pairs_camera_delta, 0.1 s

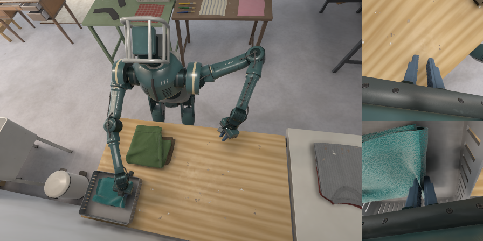R -352 467 1142, -11 71 69, 98 21 -7, 8. L 239 97 1044, -18 60 78, -37 -78 51, 18. Base. Camera 2035, -11 -43 -90

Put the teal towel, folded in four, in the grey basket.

R: position x=+5 y=+2 z=+3 rotation rx=-0.2 ry=+1.6 rz=-1.3 grip=-2 | L: position x=+0 y=+0 z=+0 rotation rx=+0.0 ry=-0.1 rz=+0.1 | base forward=+0 left=+0 turn_left=+0.0
